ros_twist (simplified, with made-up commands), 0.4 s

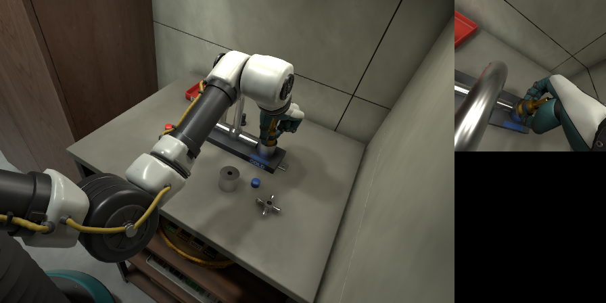R 585 -463 76, 0 1 -100, 96 -26 0, 25, tips 14 27 124, 24 67 125, 6 67 125, -9 41 58, -21 40 53. Base. Camera 73 -540 500, 68 23 -70, 43 -90 11

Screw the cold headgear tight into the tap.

twist: {linear: {x: 0.002, y: 0.000, z: 0.000}, angular: {x: -0.02, y: 0.01, z: -1.84}}
gripper: {position: 0.010}
thumb: {thumb_x: 0.000, thumb_y: 0.000, thumb_z: 0.000}
index: {index_x: 0.000, index_y: 0.000, index_z: 0.000}
middle: {middle_x: 0.000, middle_y: 0.000, middle_z: 0.000}
ring: {ring_x: -0.001, ring_y: 0.002, ring_z: -0.004}
little: {little_x: 0.000, little_y: 0.002, little_z: -0.002}
cmd_vel: {linear: {x: 0.000, y: 0.000}, angular: {z: 0.000}}
